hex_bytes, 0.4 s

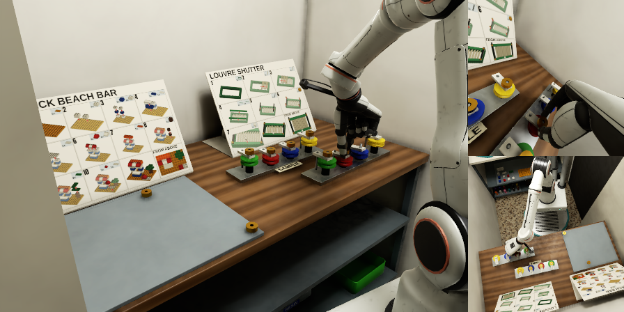R 335 434 1015, -1 100 1, 66 -1 75, 9, tips 17 44 177, 25 87 179, 9 63 99, -14 59 89, -31 58 80. Base. Camera 1330, 0 41 91, 100 1 0

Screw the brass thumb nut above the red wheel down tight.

800800800800800800E407DD72181E7E68D6824800800800800800800800800800800800800
